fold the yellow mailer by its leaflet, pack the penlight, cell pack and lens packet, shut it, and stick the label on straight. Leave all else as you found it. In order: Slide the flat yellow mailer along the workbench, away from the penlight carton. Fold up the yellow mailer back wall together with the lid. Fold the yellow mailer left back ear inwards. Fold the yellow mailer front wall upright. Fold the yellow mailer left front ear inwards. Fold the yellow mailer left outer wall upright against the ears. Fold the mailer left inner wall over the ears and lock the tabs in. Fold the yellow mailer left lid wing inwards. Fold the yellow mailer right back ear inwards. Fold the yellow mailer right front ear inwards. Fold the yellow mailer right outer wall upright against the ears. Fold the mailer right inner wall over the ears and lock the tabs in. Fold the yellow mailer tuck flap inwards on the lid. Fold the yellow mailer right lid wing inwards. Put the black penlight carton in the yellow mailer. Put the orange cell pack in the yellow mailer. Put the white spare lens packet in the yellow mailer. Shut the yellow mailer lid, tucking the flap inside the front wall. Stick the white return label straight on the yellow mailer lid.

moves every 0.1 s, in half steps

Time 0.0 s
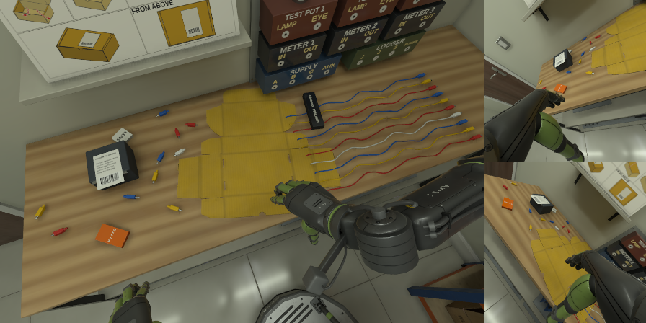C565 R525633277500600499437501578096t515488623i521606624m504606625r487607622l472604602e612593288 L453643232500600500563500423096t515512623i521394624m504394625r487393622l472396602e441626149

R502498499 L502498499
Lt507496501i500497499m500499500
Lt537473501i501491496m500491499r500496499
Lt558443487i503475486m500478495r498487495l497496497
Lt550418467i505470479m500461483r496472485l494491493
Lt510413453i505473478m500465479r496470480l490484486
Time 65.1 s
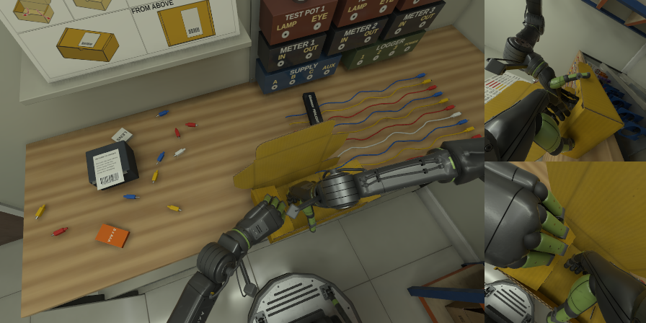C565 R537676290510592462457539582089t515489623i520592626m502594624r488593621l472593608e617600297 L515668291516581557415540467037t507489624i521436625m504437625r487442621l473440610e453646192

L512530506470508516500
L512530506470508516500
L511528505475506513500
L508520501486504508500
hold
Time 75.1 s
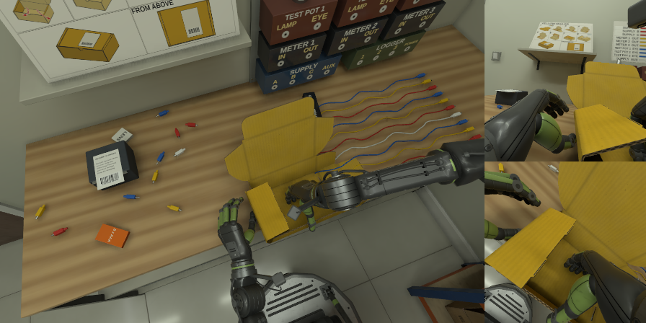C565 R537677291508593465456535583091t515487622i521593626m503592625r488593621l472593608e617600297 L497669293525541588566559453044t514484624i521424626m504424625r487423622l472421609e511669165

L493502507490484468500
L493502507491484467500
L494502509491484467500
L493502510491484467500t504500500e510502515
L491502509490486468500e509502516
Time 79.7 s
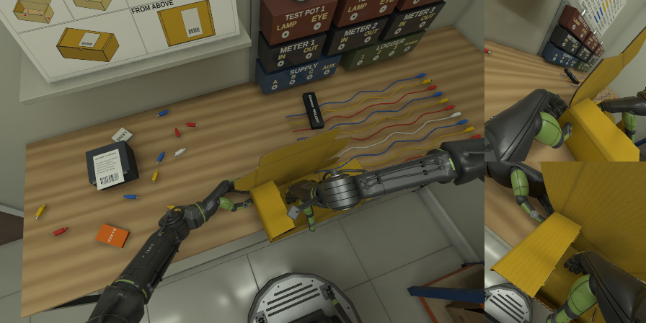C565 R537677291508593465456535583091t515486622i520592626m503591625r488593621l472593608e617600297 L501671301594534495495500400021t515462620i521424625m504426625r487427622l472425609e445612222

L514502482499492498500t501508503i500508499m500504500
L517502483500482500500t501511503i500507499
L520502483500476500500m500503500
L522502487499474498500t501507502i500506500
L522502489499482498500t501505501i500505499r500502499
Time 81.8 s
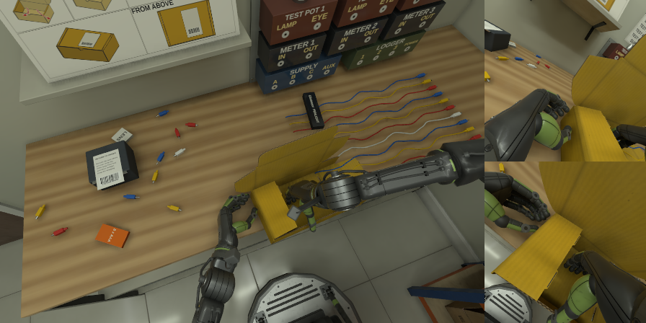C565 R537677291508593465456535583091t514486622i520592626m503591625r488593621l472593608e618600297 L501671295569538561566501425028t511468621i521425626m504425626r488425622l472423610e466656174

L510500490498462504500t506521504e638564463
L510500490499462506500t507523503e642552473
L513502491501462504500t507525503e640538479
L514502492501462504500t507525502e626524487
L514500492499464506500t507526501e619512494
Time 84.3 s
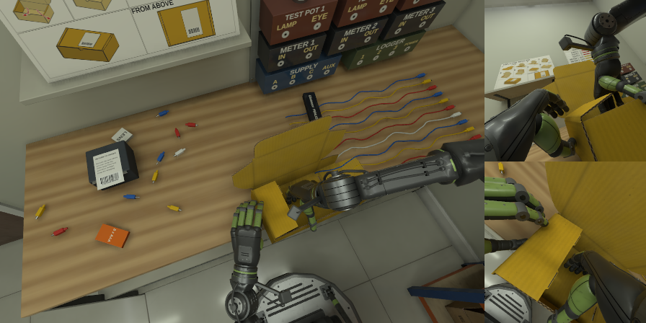C565 R537677291508593465456535583091t513486622i520592626m503592625r488593621l472593608e618600297 L507666289524542588509589455051t511491622i521424626m504424626r488423622l472421609e509668164

L518502504510516527500t514499501e455500505
L518502504510516527500t513497501e451498507
L518500504510518527500t512496501
L516500506508518529500t511494501
L516500506508518529500t511492500
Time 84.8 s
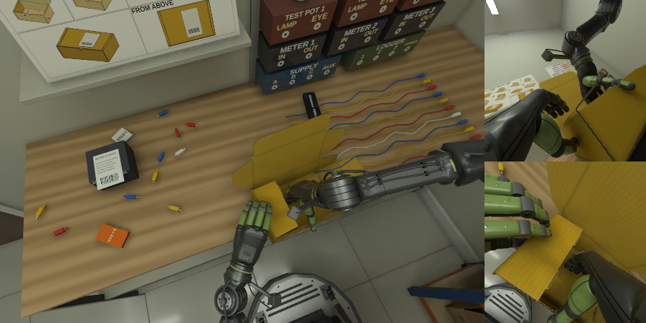C565 R537677291508593465456535583091t513486622i520592626m503592625r488593621l472593608e618600297 L510666289524542588476590464052t516491623i521424626m504424626r488423622l472421609e494667165

L516500506511518529500t509490500
L516500506511516529500t508488500
L515498507511516529500t507486500
L513498508507514520500t506484500
L510498507503508508500t504482500
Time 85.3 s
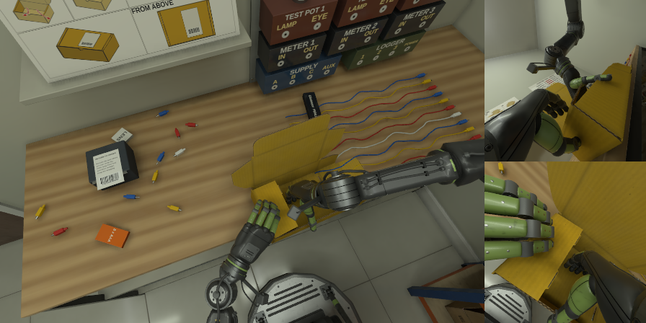C565 R537677291508593465457535583091t513486622i520592626m503592625r488593621l472593608e618600297 L512665289524542587447581476052t520492624i521424626m504424626r488423622l472421609e485665168

Lt503481499
Lt502480499
Lt501486499i500503500m500502500r500501500
L507500507t498495500i500512500m500512500r500512500l500511500
L507502507t498489499i500505499m500502499r500508500l500508500
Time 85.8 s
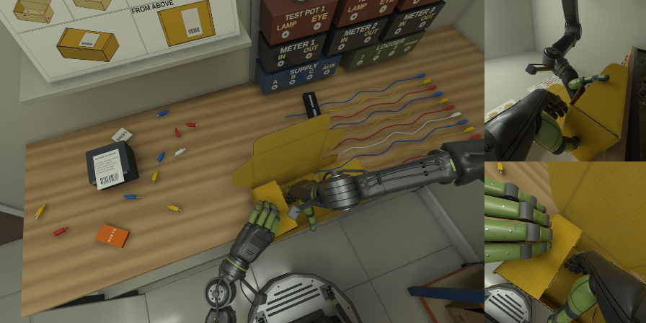C565 R537677291508593465457535583091t513486622i520593626m503592624r488593621l472593608e618600297 L512665289525542587446581477045t517490625i521431626m504430626r488429622l472427610e484665169

L505504507t498490499
L500508507t500489499
L500510507
L500510507t501493500
L499510508i499501500
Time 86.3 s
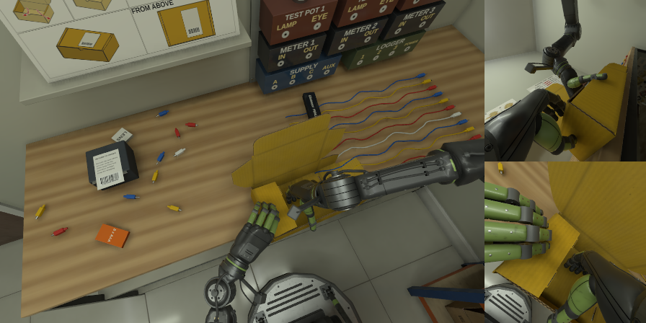C565 R537677291508593465457535583091t513487622i520593626m503592624r488593621l472593608e617600297 L512667289525542587446581477042t513485624i521429625m504426625r488431622l472429610e486665169

L499512508t502496500i499502500
L499512508t503497500
L499512508
L499510508499502498500
hold
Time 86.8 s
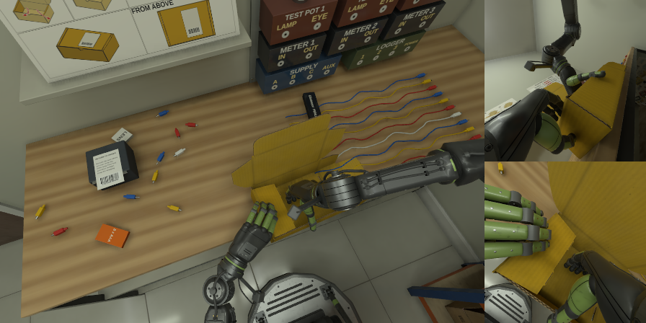C565 R537677291508593465456535583091t513487622i520593626m503592624r488593621l472593608e617600297 L511669289526541587446581477040t513483624i521429625m504426625r488431622l472429610e486666170

hold
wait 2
L501512504
L499518506
L498522504t503495500i500506499m500504500r500502500l500502500
L498520504r500503500l500503500
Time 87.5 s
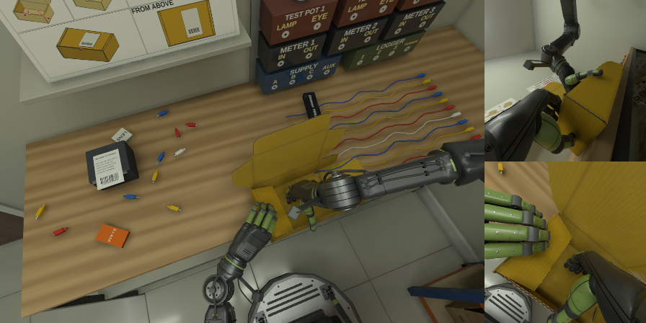C565 R537677291508593465456535583091t513487622i520593626m503592624r488593621l472593608e617600297 L511670289526541587446581478038t513481624i520429625m504427625r488431622l472429610e487666170

L499516506491508501500t503495500i500508499m500504500r500503500l501503500
L497514507482514506500t503494500i500508499m500503500r500503499l501503500
L497514507477516506500t504493500i500508499m500504500r500504499l500503500
L497514507475516506500t504491499i500508498m500504499l500503500
L497514507475518506500t504490498i500508498m500505499r500505499l500503500
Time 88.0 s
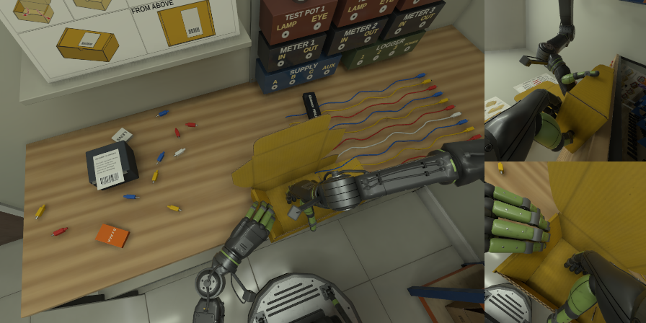C565 R537677291508593465457535583092t513487622i520593626m503593624r488593621l472593608e617600297 L510672290533554578440575474027t513476624i521436625m504432625r487429622l472434610e473661174

L497514507477518506500t505490498i500507498m500505499r501507498l500503500
L497514507477516506500t505490499i500507499
L497514507476516505500t505490498m500504499
L497514507476518505500t505489498i500508498m500505499r500506498l500501500
L499518508475518506500t505487497i500510497m500506499l500503500
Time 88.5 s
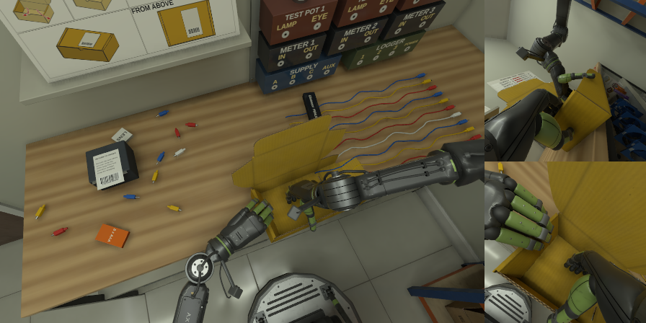C565 R537677291508593465457535583092t513487622i520594626m503593624r488593621l472593608e617600297 L510672290540568561431566471020t514471623i521438625m504435625r488431621l472437609e460653183

L499522508473516507500t504487497i499512496m500507498
L500526510473516507500t502484496i499511497m500507498r500501500l500502500
L499530508478512503500t501484495i499512496m500507498r500501500l499502501
Lt501483495i499513496m500508498l499502501
L503534508t502483494i499515495m500509497l499503501
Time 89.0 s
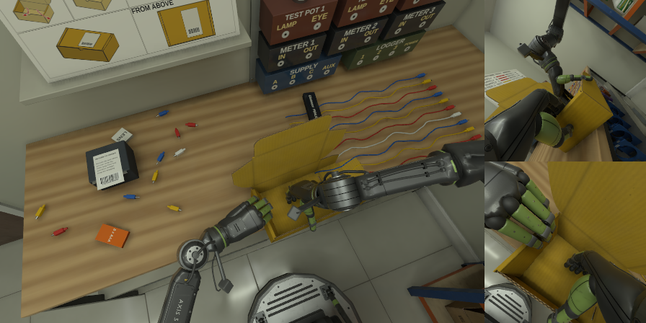C565 R537677291508593465457535583092t513487622i520594626m503593624r488593621l472593608e617601297 L509671290542576550425560472014t516466623i521438626m504436626r488432621l474440608e455648190

Lt502483494r500502500
Lt502482493i500516494m500509496
L503534508486502500500t502481492
Lt502480492i499517494m501510496r500503499
Lt502479491
